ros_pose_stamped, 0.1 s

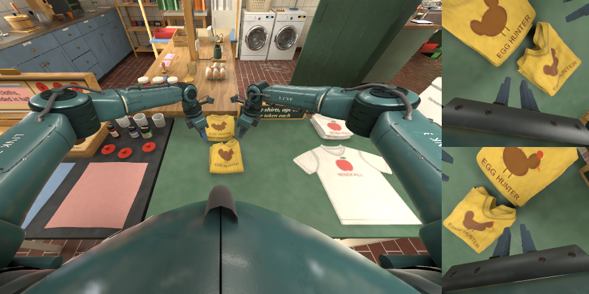R 578 -96 81, 4 15 -99, 88 -48 -4, 21. L 561 75 81, -4 -21 -98, -87 -47 14, 21. Base. Head 0 50. Camera 106 0 548, 64 0 -77, 0 -100 0
right_pose: {position: {x: 0.5777, y: -0.0960, z: 0.0813}, orientation: {x: -0.858, y: -0.508, z: -0.054, w: 0.055}}
right_gripper: {position: 0.0210}
left_pose: {position: {x: 0.5609, y: 0.0746, z: 0.0811}, orientation: {x: 0.857, y: -0.503, z: 0.034, w: 0.103}}
left_gripper: {position: 0.0210}
base: {forward: 0.0000, left: 0.0000, turn_left: 0.000}
head: {pan: -0.001, tilt: 0.872}

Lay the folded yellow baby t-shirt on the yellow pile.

right_pose: {position: {x: 0.5730, y: -0.0969, z: 0.0822}, orientation: {x: -0.892, y: -0.444, z: -0.075, w: 0.046}}
left_pose: {position: {x: 0.5581, y: 0.0724, z: 0.0811}, orientation: {x: 0.892, y: -0.440, z: 0.052, w: 0.084}}
base: {forward: 0.0001, left: 0.0000, turn_left: 0.000}
